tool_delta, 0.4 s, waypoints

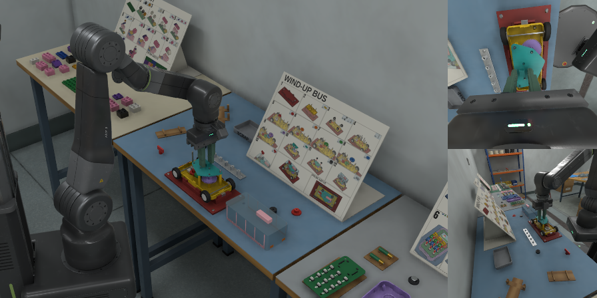R -48 1087 1517, 0 100 0, -78 0 -63, 22. Base. Camera 1980, 0 57 82, 100 0 0

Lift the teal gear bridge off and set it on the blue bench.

R500501501499500499478
